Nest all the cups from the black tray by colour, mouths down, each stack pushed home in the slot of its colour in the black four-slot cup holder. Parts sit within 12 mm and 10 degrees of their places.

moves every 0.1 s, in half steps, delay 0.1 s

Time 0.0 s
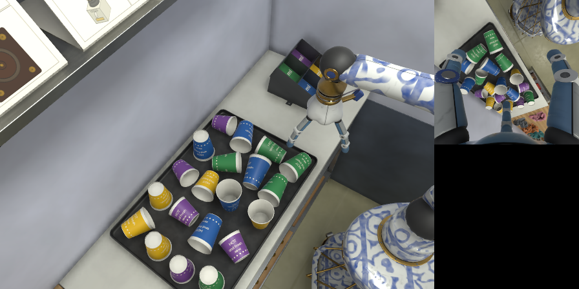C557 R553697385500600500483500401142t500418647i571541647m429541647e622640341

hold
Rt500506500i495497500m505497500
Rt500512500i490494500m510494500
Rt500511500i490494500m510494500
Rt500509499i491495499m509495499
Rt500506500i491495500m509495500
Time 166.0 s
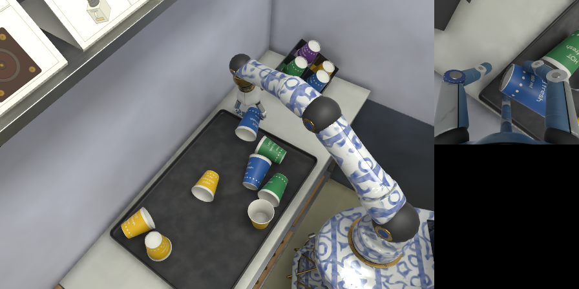C557 R517751454523597508460517410064t500461647i536520647m464520647e553679386

R602382523555546432500
R606386522565540431500i497500500
R612392522579528434500m503499500
R618402523590516439500i497498499m504499499
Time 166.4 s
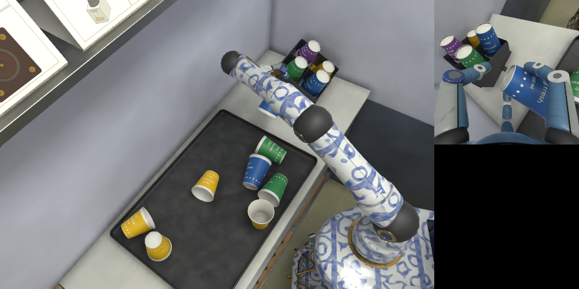C557 R541726460569567528456569443066t500460647i535522647m464522647e546677378

R622420521597498451500i496498499m504498499e475462406
R622440521595480461500i496498499
R622462517586464474500m504498499
R618480519575452484500i496498500
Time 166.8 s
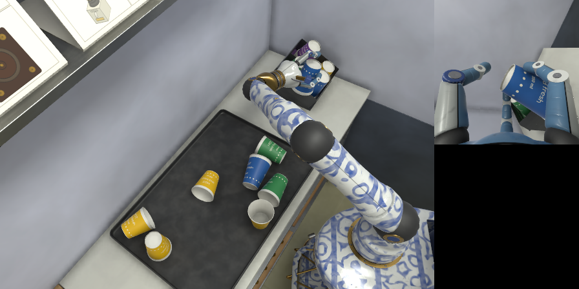C557 R567710466579512560483599503065t500460647i535521647m465521647e542669360

R604498518558450496500e466528472
R592512517544450503500m504499499e472536504
R561524516527462506500i495499499e482534523
R529528512510478505500i495499499m504499499e488526525
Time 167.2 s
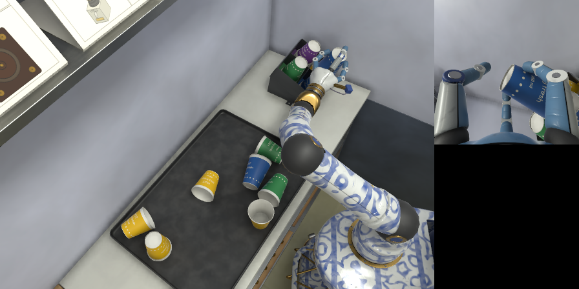C557 R588708471555481581478591536064t500460647i535520647m466520646e536673354

R509520507504490502500
hold
R502502500
hold
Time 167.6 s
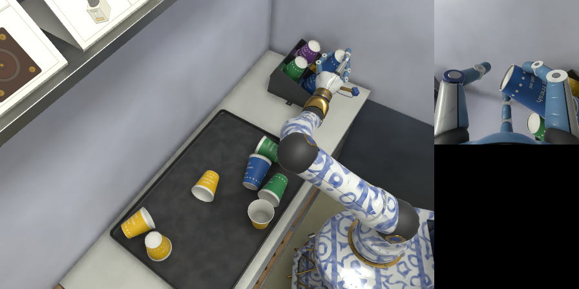C557 R589712472549479584474589537063t500460647i535519647m466520646e534677357

Rm504499500
R500498500494508504500
R500498500491516509500
R496510502489520509500i495500499
R488528507489518509500
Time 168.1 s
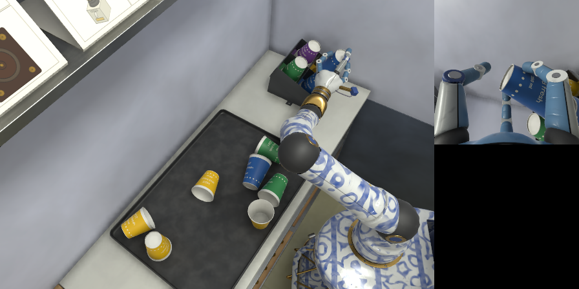C557 R589712472553482583474590536063t500460647i534519647m466520647e535676356

R481546513492510505500
R477560518496504502500
R475568518
R475568518
